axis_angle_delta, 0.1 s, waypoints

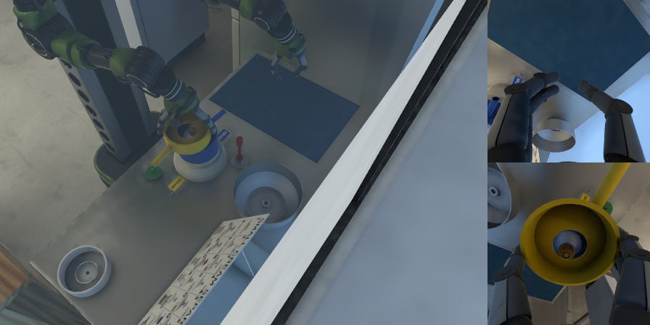R 509 -156 1015, 0 0 -100, -84 -54 0, 126, tips 0 -76 145, 12 76 146, -12 76 146. L 608 221 984, 1 0 -100, 86 51 1, 28, tips 0 23 145, 12 -22 146, -12 -22 146. Base. Camera 1004 -580 1844, -31 44 -85, 81 58 1

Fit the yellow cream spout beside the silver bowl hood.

right position: -1.6 4.6 -0.4; rotation: 0.29 0.17 0.94 1.4; gripper: 11.9; thumb: 0.0 0.6 0.2; index: 0.0 -0.4 0.2; middle: 0.0 -0.4 0.2
left position: 0.0 0.0 0.1; gripper: 2.8; thumb: 0.0 0.0 0.0; index: 0.0 0.0 0.0; middle: 0.0 0.0 0.0
base: 0.0 0.0 0.0
